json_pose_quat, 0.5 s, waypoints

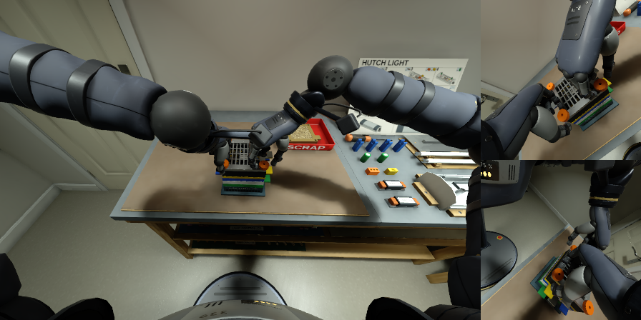R 399 -63 153, 0 0 -100, -20 98 0, 21, tips 15 22 124, 15 72 126, 6 44 74, -10 40 66, -21 39 59. L 403 42 152, 0 0 -100, -99 15 0, 21, tips 16 -22 124, 15 -72 125, 6 -43 74, -10 -40 66, -22 -39 59. Base. Head 0 48. Camera 129 -1 466, 67 0 -74, 0 -100 0
{"right": {"position": [0.399, -0.063, 0.153], "rotation": [0.001, -0.103, 0.995, 0.001], "gripper": 0.021, "thumb": [0.015, 0.022, 0.124], "index": [0.015, 0.072, 0.126], "middle": [0.006, 0.044, 0.074], "ring": [-0.010, 0.040, 0.066], "little": [-0.021, 0.039, 0.059]}, "left": {"position": [0.403, 0.042, 0.152], "rotation": [0.001, 0.650, -0.760, 0.000], "gripper": 0.021, "thumb": [0.016, -0.022, 0.124], "index": [0.015, -0.072, 0.125], "middle": [0.006, -0.043, 0.074], "ring": [-0.010, -0.040, 0.066], "little": [-0.022, -0.039, 0.059]}, "base": [0.000, 0.000, 0.000], "head": [-0.002, 0.837]}

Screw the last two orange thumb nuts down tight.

{"right": {"position": [0.398, -0.062, 0.152], "rotation": [0.003, -0.581, 0.814, 0.003], "gripper": 0.015, "thumb": [0.015, 0.026, 0.124], "index": [0.015, 0.066, 0.125], "middle": [0.006, 0.043, 0.074], "ring": [-0.010, 0.040, 0.065]}, "left": {"position": [0.403, 0.041, 0.152], "rotation": [0.001, 0.942, -0.335, -0.001], "gripper": 0.008, "thumb": [0.015, -0.028, 0.124], "index": [0.015, -0.065, 0.125], "middle": [0.006, -0.044, 0.074], "ring": [-0.010, -0.040, 0.065], "little": [-0.021, -0.039, 0.059]}}
